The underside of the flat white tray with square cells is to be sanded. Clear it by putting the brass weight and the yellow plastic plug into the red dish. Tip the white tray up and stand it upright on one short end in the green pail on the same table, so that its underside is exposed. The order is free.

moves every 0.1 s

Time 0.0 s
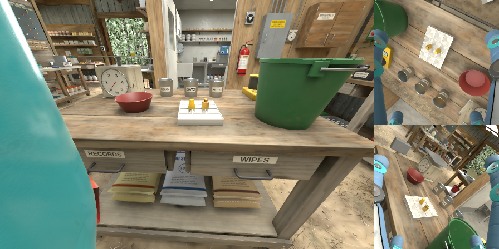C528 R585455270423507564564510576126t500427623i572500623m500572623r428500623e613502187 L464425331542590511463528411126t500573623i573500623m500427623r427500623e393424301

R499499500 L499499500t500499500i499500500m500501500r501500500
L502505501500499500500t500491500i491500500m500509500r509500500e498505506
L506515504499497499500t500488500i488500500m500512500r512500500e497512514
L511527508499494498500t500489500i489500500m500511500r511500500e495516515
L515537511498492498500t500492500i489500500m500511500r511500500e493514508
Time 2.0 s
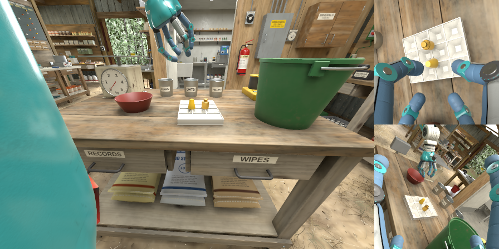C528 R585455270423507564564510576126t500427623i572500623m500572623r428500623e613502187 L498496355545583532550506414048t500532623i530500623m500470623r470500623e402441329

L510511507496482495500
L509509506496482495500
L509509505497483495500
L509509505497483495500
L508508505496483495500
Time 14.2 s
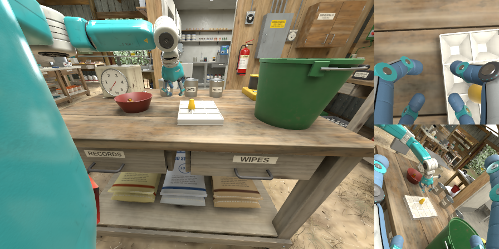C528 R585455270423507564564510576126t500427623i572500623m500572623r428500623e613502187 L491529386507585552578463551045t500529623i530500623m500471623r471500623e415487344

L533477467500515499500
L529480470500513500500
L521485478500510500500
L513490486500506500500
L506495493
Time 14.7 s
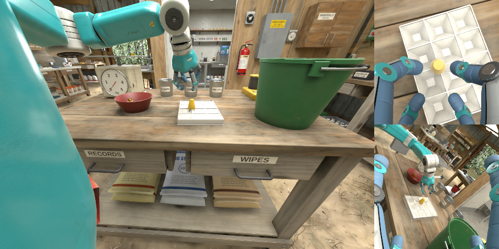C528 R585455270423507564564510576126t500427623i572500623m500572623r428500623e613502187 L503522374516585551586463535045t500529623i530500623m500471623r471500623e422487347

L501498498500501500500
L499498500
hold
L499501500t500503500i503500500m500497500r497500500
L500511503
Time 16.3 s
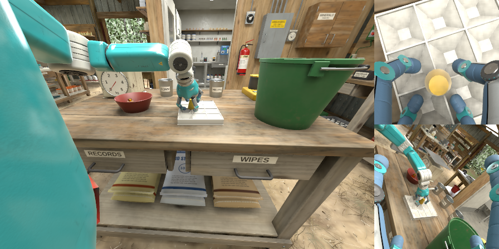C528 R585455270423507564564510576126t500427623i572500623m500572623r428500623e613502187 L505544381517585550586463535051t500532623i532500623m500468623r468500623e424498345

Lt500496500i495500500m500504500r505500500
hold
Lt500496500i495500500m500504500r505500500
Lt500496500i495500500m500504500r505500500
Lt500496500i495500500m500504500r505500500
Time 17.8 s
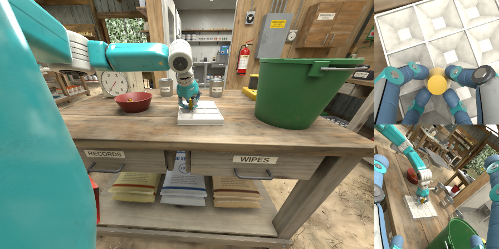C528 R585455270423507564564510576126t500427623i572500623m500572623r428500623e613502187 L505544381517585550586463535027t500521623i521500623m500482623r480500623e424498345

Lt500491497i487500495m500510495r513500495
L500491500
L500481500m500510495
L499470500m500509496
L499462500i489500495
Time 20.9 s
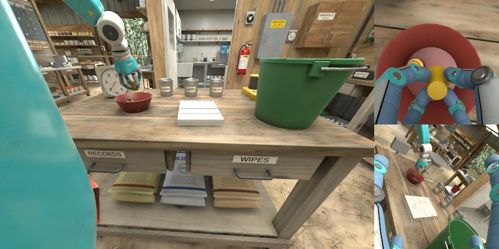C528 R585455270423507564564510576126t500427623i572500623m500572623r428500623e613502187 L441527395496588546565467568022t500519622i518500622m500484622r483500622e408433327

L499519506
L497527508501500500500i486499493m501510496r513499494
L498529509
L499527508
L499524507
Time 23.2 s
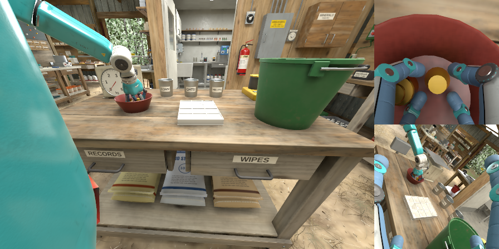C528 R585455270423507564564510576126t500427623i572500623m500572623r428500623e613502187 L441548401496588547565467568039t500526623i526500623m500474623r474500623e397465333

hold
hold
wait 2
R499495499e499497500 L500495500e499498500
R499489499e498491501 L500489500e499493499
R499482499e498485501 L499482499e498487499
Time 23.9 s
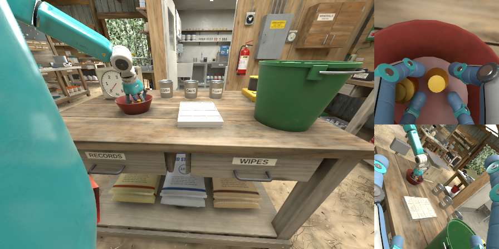C528 R585455270423507564564510576126t500427623i572500623m500572623r428500623e613503187 L441548401496588547565467568040t500527623i526500623m500474623r473500623e397466333

R499477499e498481502 L499478499e498482498
R499473499e499477503 L500473499e499477499
R500474500e499477502 L500474500e499478499
R500477500e498479501 L499477500e498482499
R499478499e498480500 L499478500e498482499
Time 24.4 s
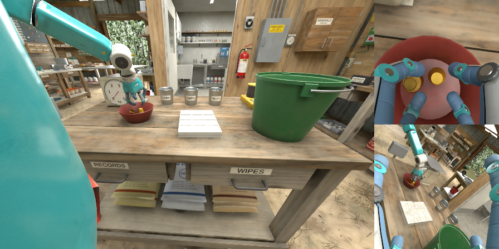C528 R585453270423507564564510576126t500427623i572500623m500572623r428500623e612502188 L441547402496588547565467568040t500527623i526500623m500474623r473500623e396466333

R499478499e498480500 L499478499e498482499
R500477499e499479500 L500477499e498482499
R500478500e499480500 L500478499e499482499
R499479500e499480501 L500479500e499482499
R499479500e499481501 L499479500e499482500
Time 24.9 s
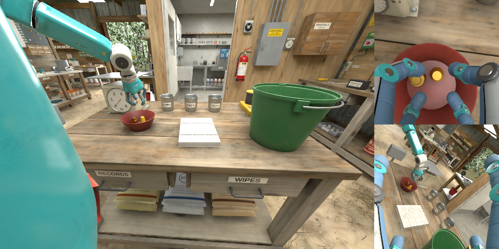C528 R585453270423507564564510576126t500427623i572500623m500572623r428500623e611503189 L441547402496588547565467568040t500527623i526500623m500474623r473500623e395468332

R500480499e499482500 L499480500e499483499
R500481499e499483500 L500480499e499484500
R499482499e498484500 L500482499e499485500
R499486499e497486499 L499486499e499489500
R499492500 L499492500
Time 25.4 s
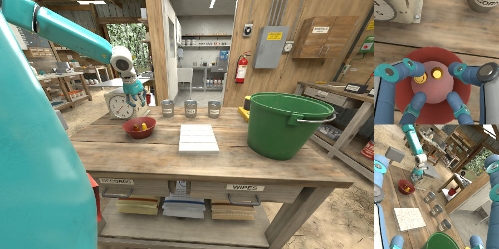C528 R585455270423507564564510576126t500427623i572500623m500572623r428500623e611504189 L441549401496588547565467568040t500527623i526500623m500474623r473500623e395470332

hold
R500499500
L500498500
hold
Lt500502500i502500500m500498500r498500500
L506499501t500511500i511500500m500489500r489500500
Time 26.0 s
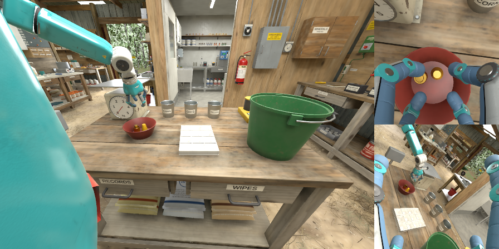C528 R585455270423507564564510576126t500427623i572500623m500572623r428500623e610503189 L441549402496588547565467568040t500527623i527500623m500473623r473500623e395470332

L516501502501501500500t500519500i519500500m500481500r481500500
L528504504t500524500i525500500m500475500r475500500
L539506505502501500500t500526500i528500500m500472500r472500500
L547507506503501500500t500527500i528500500m500472500r472500499
L549507507503502500500t500520500i522500500m500478499r478500499
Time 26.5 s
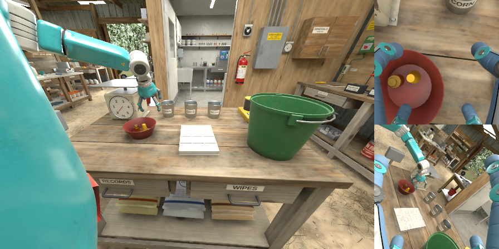C528 R585455270423507564564510576126t500427623i572500623m500572623r428500623e610503189 L455551404496587549566466566099t500557624i556500624m500444624r444500624e403486337

L550507507503502500500
L549507507503501500500
L549507507503501500500
L549507507503502500500
L550507506502502500500
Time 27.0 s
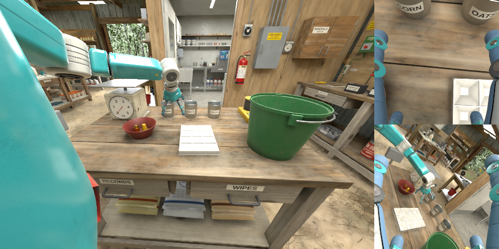C528 R585455270423507564564510576126t500427623i572500623m500572623r428500623e610503189 L486556408498584554569462562126t500573623i573500623m500427623r427500623e425501343

L549507506502502500500
L546507506503501499500
L542506506503501499500
L533504504502501500500
L522502503501501500500
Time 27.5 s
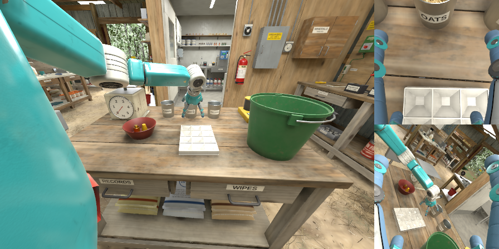C528 R585455270423507564564510576126t500427623i572500623m500572623r428500623e610503189 L508560412499582557570460559126t500573623i573500623m500427623r427500623e448507344

L511500501
L503499500
hold
hold
hold
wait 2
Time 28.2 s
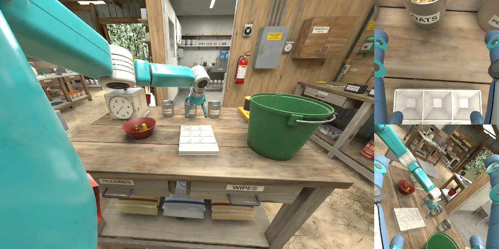C528 R585455270423507564564510576126t500427623i572500623m500572623r428500623e610503189 L513561412500582557570460559126t500573623i573500623m500427623r427500623e452507344

L498498499
hold
hold
L500505500
L500513500
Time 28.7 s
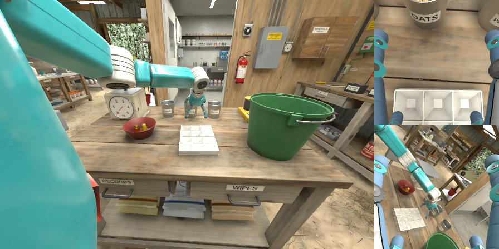C528 R585455270423507564564510576126t500427623i572500623m500572623r428500623e610503189 L513562413500582557570460559126t500573623i573500623m500427623r427500623e452507344

L500520499
L500524499
L500524499e509503497
L500521499501501500500
L500517500
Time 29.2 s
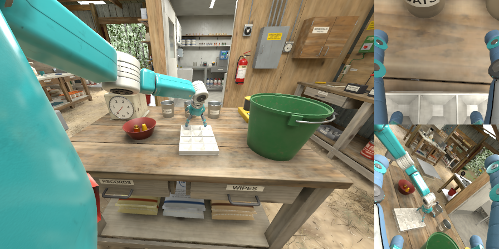C528 R585455270423507564564510576126t500427623i572500623m500572623r428500623e610503189 L513575413500582558570459558126t500573623i573500623m500427623r427500623e456510342

L500517499
L499513499
L499510498
L494505492e491498502
L489502483499501500500e477497505
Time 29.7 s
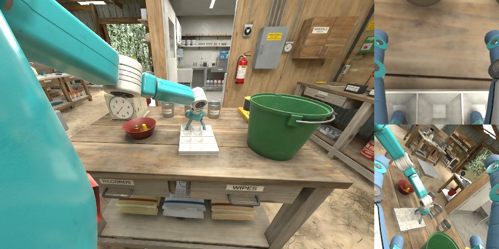C528 R585455270423507564564510576126t500427623i572500623m500572623r428500623e610503189 L513581412500582558571459558126t500573623i573500623m500428623r427500623e457512341

L484502478499502500500m500499500e469500503
L483502476500502500500
L483502476500502500500m500498500
L484502476500502500500m500497499r501500500
L484502476500502500500
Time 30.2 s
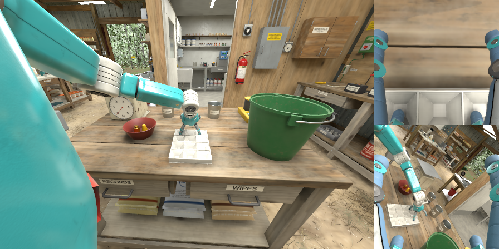C528 R585456270423507564564510576126t500427623i572500623m500572623r428500623e610503189 L505581400502582557573459555126t500573623i573500623m500429624r427500623e442512341

L483502476500502500500m500496498
L483502476500502500500
L483502475500502500500
L484502476500503499500
L484501476m500497499
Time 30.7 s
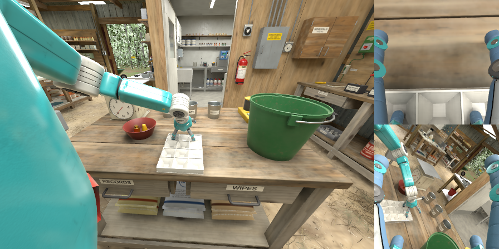C528 R585456270423507564564510576126t500427623i572500623m500572623r428500623e610503189 L496582386505582557575459552126t500573623i573500623m500428623r428500623e429511340

L483502476500502500500r499500500
L484502476500502500500
L483501475500502500500m500496498
L484501476500502500500
L485501479500502500500
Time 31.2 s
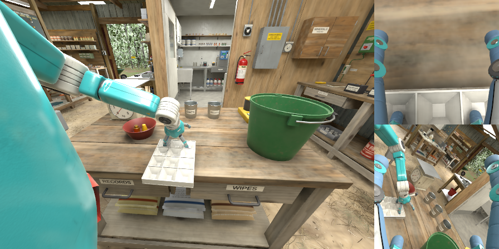C528 R585456270423507564564510576126t500427623i572500623m500572623r428500623e610503189 L489582374507582557577460549126t500573623i573500623m500427623r429500624e419509338

L488501482500502500500r498500499
L492501489
Lr497500499
Lr497500499
hold
L498499499t500496500i495500500m500503500r502500499
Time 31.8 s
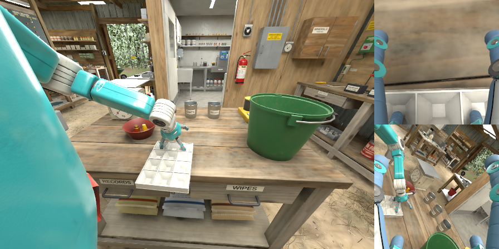C528 R585456270423507564564510576126t500427623i572500623m500572623r428500623e610503189 L487582371508582557578460548126t500572623i573500624m500427623r428500624e416509337

L498490499t500488500i488500500m500512501r511500500
L498479498500501500500m500513501r511500500
L496471491499504499500t500490499i491500499m500512500r511500499e489476506
L492472481497508498500t500494499i490500499m500510499r510500499
L488482473495513498500t500494500i490500500m500510500r511500500
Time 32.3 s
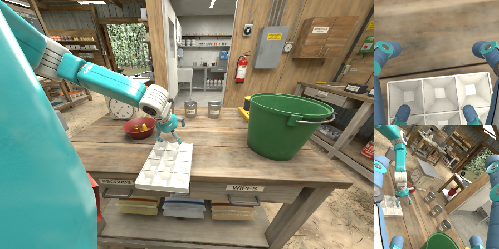C528 R585455270423507564564510576126t500427623i572500623m500572623r428500623e610503189 L484571365514584553581460542100t500557623i556500623m500444623r444500623e411499338

L485494469494516498500t500495500i489500500m500511500r512500500
L485500469495517498500t500494500i490500500m500510500r505500500
L487501470496518498500t500493500i496500500m500504500r505500500
L487501471496518497500t500492500i496500500m500504500r504500500
L487501473496518497500t500502500i497500500m500503500
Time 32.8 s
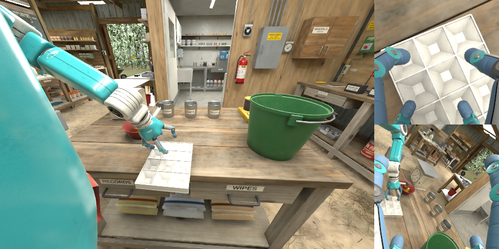C528 R585455270423507564564510576126t500427623i572500623m500572623r428500623e610503189 L478571350531586540589459519082t500548623i547500623m500454623r453500623e399487335

L487501473497517496500t500499500i490500499m500510499r510500499
L488501473497517495500t500497500i499500500m500501500r501500500e480492485
L489501474497516495500i501500500e472502477
L488501476498514494500t500496500e473506474
L488501474499513491500e472507470
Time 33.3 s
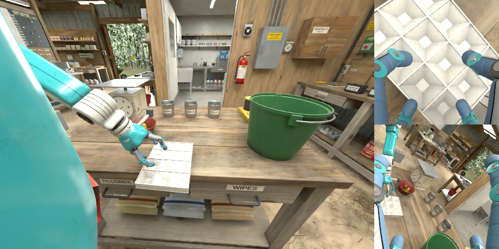C528 R585455270423507564564510576126t500427623i572500623m500572623r428500623e610503189 L471572334551584521586450491075t500545623i544500623m500456623r456500623e388483326

L487501472499512489500e470510463
L485502469499510487500e469513456
L483502467500507485500e469514448
L484502467502503483500
L486502471503498482500
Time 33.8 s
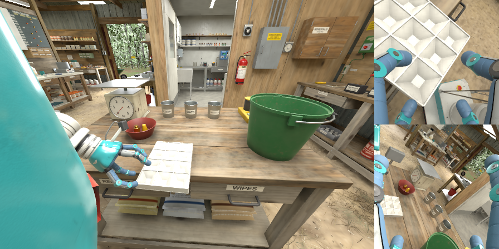C528 R585456270423507564564510576126t500427623i572500623m500572623r428500623e610503189 L465574318572568513570431481075t500544623i544500623m500456623r456500623e372490300

L488504474505495483500
L489506476507493485500
L490509478508492486500
L491511482509491487500e504522452
L492514486511490489500e509523460
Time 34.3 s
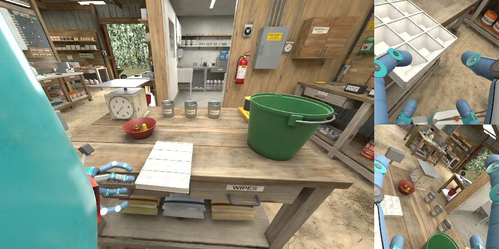C528 R585455270423507564564510576126t500427623i572500623m500572623r428500623e610503189 L459578305585540534549416477075t500544623i544500623m500456623r456500623e368502268

L494516490513490492500e513524467
L497517493514491493500e516526475
L499517496515491494500e517528483
L502516499516491496500e518528489
L504515502516492497500e520528495
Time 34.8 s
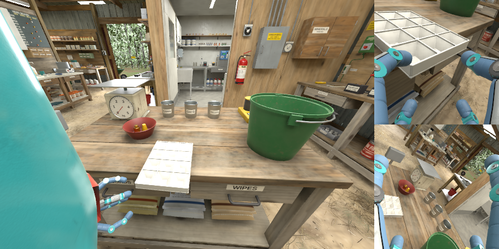C528 R585455270423507564564510576126t500427623i572500623m500572623r428500623e610503189 L458586303581520555545418463075t500544623i544500623m500456623r456500623e377516256

L506514504516493498500e521527499
L506512506515493498500e521526502
L506509505513494499500e518522503
L505507503509496499500e514516503
L503504502506497499500e509510503
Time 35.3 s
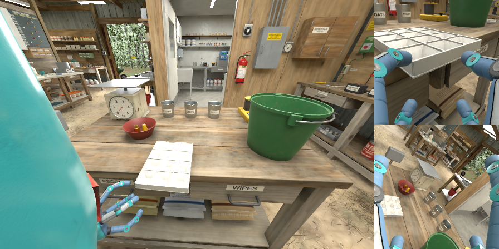C528 R585455270423507564564510576126t500427623i572500623m500572623r428500623e610503189 L461593306574501567547429448075t500544623i544500623m500456623r456500623e387529256

L501501501
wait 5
L500499500
hold
hold
L507497508e501502508
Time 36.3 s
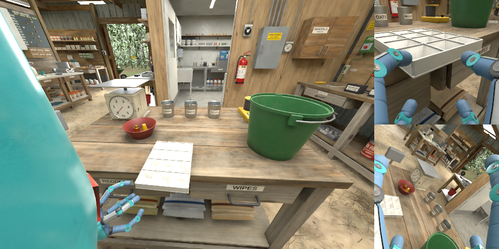C528 R585455270423507564564510576126t500427623i572500623m500572623r428500623e610503189 L461593306574500568548429448075t500544623i544500623m500456623r456500623e388530257

L513495516e501503516
L517496519
L517497519
L517497517
L516498515
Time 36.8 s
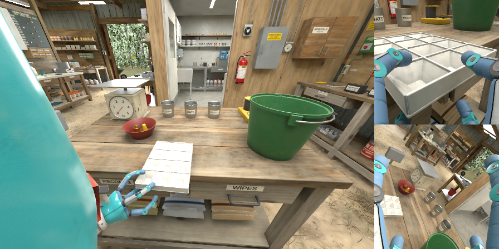C528 R585455270423507564564510576126t500427623i572500623m500572623r428500623e610503189 L471592317574499567547429448075t500544623i544500623m500456623r456500623e390533264

L514499513
L512499511
L507499506
L502499502
hold
hold
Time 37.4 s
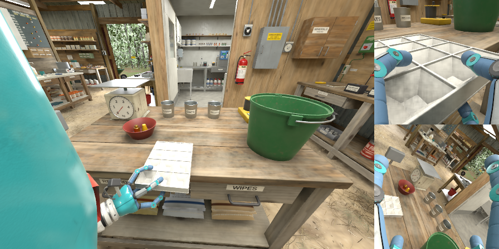C528 R585455270423507564564510576126t500427623i572500623m500572623r428500623e610503189 L475592321574500568547429448075t500544623i544500623m500456623r456500623e393535266

Lt500495500i495500500m500505500r505500500
hold
Lt500495500i495500500m500505500r505500500
Lt500495500i495500500m500505500r505500500
Lt500495500i495500500m500505500r505500500
Lt500495500i495500500m500505500r505500500
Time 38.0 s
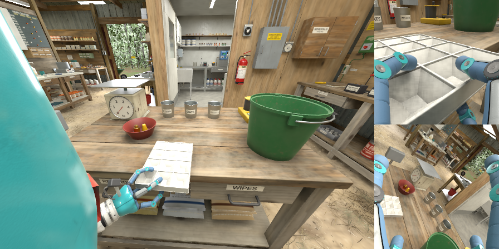C528 R585455270423507564564510576126t500427623i572500623m500572623r428500623e610503189 L475592321574500568547429448059t500536623i537500623m500463623r463500623e393535266

Lt500495500i495500500m500505500r505500500
Lt500495500i495500500m500506500r505500500
Lt500495500i495500500m500506500r505500500
Lt500495500i495500500m500506500r505500500
Lt500495500i495500500m500506500r505500500
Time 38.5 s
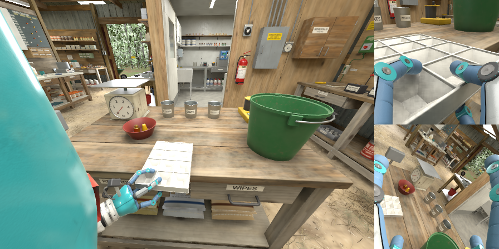C528 R585455270423507564564510576126t500427623i572500623m500572623r428500623e610503189 L475592321574500568547429448044t500528623i530500623m500471623r470500623e393535266

Lt500495500i495500500m500506500r505500500
Lt500495500i495500500m500506500r505500500
Lt500495500i495500500m500506500r505500500
Lt500495500i495500500m500506500r505500500
Lt500501500i495500500m500506500r505500500
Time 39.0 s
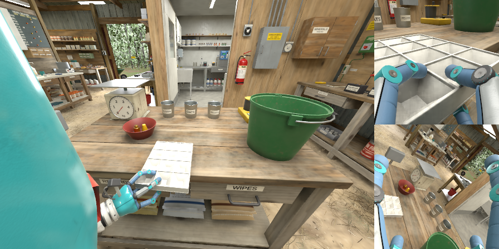C528 R585455270423507564564510576126t500427623i572500623m500572623r428500623e610503189 L475592321574500568547429448029t500522624i523500623m500479624r477500623e393535266

Lt500502500i495500500m500506500r505500500
Li494500500m500501500r505500500
Li499500500m500500499r506500500
Lt500498499i497500499m500505498r502500499
Lt500489496i485500493m500517492r514500493
Lt500482491i474500485m500527485r524500485
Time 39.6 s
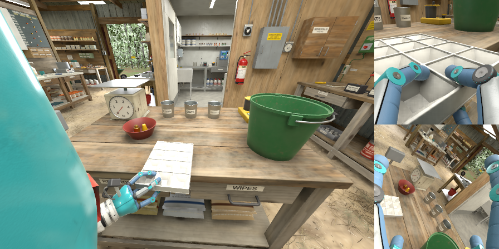C528 R585455270423507564564510576126t500427623i572500623m500572623r428500623e610503189 L475592321574500568548429448023t500520622i519500623m500484623r483500623e393535266

Lt500484492i476500486m500524486r522500487
Lt500487494i474500484m500526484r523500486
L500492500t500490496i476500486m500523486r521500488
L500482500t500491496i477500487r520500489
L500471500500501500500
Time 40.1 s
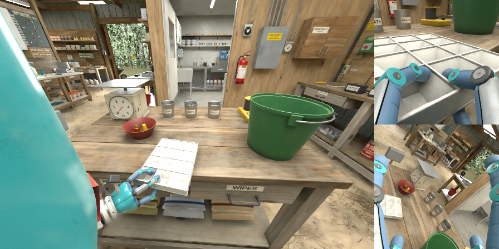C528 R585455270423507564564510576126t500427623i572500623m500572623r428500623e610503189 L475587321574500567548429448019t500517621i519500623m500485623r484500622e391534265

L501463501499502500500
L505458503496504500500t500488494i474499484m500525484r523499487
L509456506491508501500t500486493i471499482m500528481r525499484
L512457507488511501500t500484492i469499479m500530479r528499482
L514459507488513501500i469499479r527499482
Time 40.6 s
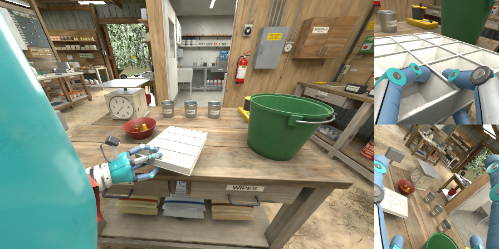C528 R585455270423507564564510576126t500427623i572500623m500572623r428500623e610503189 L479567323581510558543423452018t500517621i519500623m500485623r484500622e380522267

L515460507487513500500i469499479m500530478r527499482
L515461508487513500500i469499479r527499482
L516460508487513501500
L518459508486512501500t500485492i469499479r527499482
L520459509485510501500i468499479r527499482e506503521
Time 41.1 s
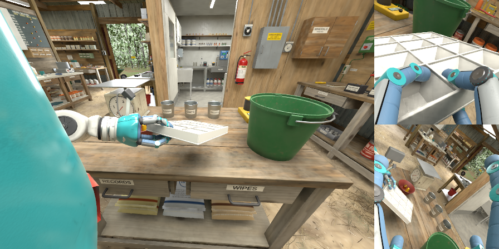C528 R585455270423507564564510576126t500427623i572500623m500572623r428500623e610503189 L489544327592525529534412467018t500517621i519500623m500485623r484500622e375514280

L523458510484509501500i468499479r527499482e512511525
L527457511483507501500i468499478r527498482e519516533
L530456512483504501500i468498478r527498482e526517541
L532457513482502501500i469498479m501530478r527498483e533514549
L534459514482500502500i469498479m501530478r527498483e539509554
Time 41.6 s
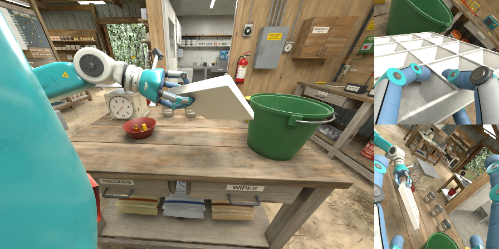C528 R585455270423507564564510576126t500427623i572500623m500572623r428500623e610503189 L503523332594533512534407491018t500517621i519500623m500485623r484500622e387521300

L535460514482497503500i469498479m501530478r527498483e544503556
L537461514482495503500i469498478m501530477r527498482
L538462514482494502500i469498479m501530477r527498482
L538463514483493503500i469498479m501530477r527498482
L538464514484492503500t500486492i469498479m501530477r527498482
